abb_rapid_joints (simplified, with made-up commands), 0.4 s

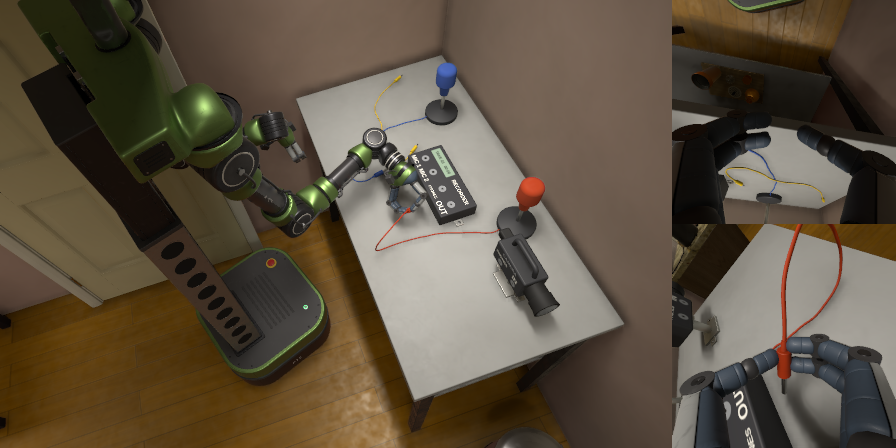R joints -8 11 83 100 93 45, 494 -362 923, -35 -71 -61, -58 68 -45, 7, tips 0 -13 128, 12 11 130, -12 12 130. L joints -42 -11 123 -44 -112 -74, 380 67 906, 26 -10 -96, 25 97 -4, 25, tips 0 22 130, 12 -20 131, -12 -20 131. Torso joints 660. Base. Camera -52 -898 2134, 25 46 -85, 79 -60 -9
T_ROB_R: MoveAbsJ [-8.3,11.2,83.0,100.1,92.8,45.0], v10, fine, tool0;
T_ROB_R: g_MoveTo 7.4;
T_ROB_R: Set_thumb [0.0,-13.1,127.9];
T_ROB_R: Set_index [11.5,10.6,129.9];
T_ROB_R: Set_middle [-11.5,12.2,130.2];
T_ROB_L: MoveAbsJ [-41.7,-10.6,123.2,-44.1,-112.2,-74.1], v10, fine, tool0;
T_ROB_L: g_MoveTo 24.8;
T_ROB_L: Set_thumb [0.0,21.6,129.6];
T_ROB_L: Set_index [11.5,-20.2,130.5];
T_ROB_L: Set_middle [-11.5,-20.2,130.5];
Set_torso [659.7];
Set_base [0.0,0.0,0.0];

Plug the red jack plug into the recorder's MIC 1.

T_ROB_R: MoveAbsJ [-19.9,12.2,77.2,94.6,90.4,36.8], v200, fine, tool0;
T_ROB_R: g_MoveTo 0.0;
T_ROB_R: Set_thumb [0.0,-4.7,123.8];
T_ROB_R: Set_index [11.5,4.7,126.4];
T_ROB_R: Set_middle [-11.5,5.3,126.9];
T_ROB_L: g_MoveTo 24.6;
T_ROB_L: Set_thumb [0.0,21.3,129.9];
T_ROB_L: Set_index [11.5,-20.1,130.5];
T_ROB_L: Set_middle [-11.5,-20.1,130.5];
